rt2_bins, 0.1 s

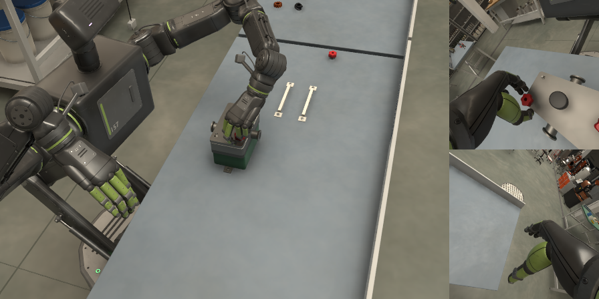R 379 -356 355, 0 0 -100, 100 0 0, 96, tips 15 -12 123, 21 106 124, 4 106 125, -13 107 122, -28 104 102. L 425 94 138, 0 2 -100, 37 93 2, 41, tips 14 -19 124, 24 -74 126, 6 -75 125, -10 -41 66, -22 -39 60. Base. Camera 915 -759 1092, -38 59 -72, 88 48 -7

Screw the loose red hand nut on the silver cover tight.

0 128 128 128 128 128 128 0 128 128 128 128 128 128 128 128 128 128 128 128 128 128 128 128 128 128 128 128 168 148 128 128 128 128 128 128 128 128 128 128 128 128 128 128 128 128 128 128
